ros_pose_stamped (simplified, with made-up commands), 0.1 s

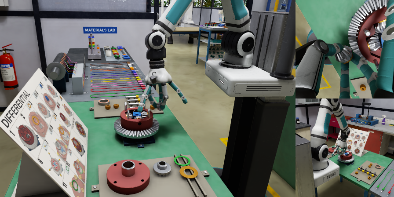R 437 199 131, -10 18 -98, 32 -92 -20, 22, tips 0 -19 147, 101 -32 139, 11 16 147, -11 15 147, -98 -32 141. Base. Camera 565 1079 513, -8 -92 -37, -100 8 2
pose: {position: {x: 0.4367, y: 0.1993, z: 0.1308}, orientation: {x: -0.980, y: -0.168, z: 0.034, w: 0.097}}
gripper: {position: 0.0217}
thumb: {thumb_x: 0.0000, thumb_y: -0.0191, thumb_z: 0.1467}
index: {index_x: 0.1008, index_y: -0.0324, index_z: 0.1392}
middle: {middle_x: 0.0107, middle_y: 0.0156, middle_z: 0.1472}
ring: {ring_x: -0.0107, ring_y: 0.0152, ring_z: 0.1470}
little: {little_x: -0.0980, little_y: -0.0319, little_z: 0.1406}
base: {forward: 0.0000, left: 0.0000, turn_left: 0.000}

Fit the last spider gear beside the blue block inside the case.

pose: {position: {x: 0.4794, y: 0.1838, z: 0.1534}, orientation: {x: -0.988, y: -0.138, z: 0.024, w: 0.067}}
gripper: {position: 0.0069}
thumb: {thumb_x: 0.0000, thumb_y: -0.0140, thumb_z: 0.1445}
index: {index_x: 0.1011, index_y: -0.0324, index_z: 0.1390}
middle: {middle_x: 0.0084, middle_y: 0.0114, middle_z: 0.1449}
ring: {ring_x: -0.0086, ring_y: 0.0109, ring_z: 0.1448}
little: {little_x: -0.0979, little_y: -0.0318, little_z: 0.1407}
base: {forward: -0.0001, left: 0.0002, turn_left: 0.000}
